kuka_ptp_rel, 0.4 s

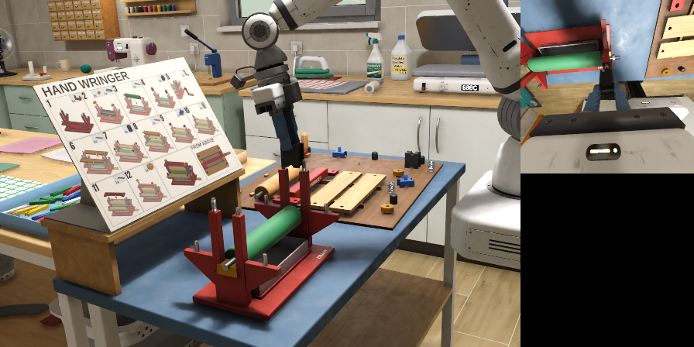R joints -37 26 92 8 74 30, 449 329 240, -23 -2 -97, 8 -100 0, 24. Torso joints 544. Base. Camera -148 1259 528, 56 -77 -30, -82 -57 -6

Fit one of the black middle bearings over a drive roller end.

PTP_REL {A1 -0.07, A2 0.00, A3 1.15, A4 -0.21, A5 -1.59, A6 0.01}
GRIP(0.0)
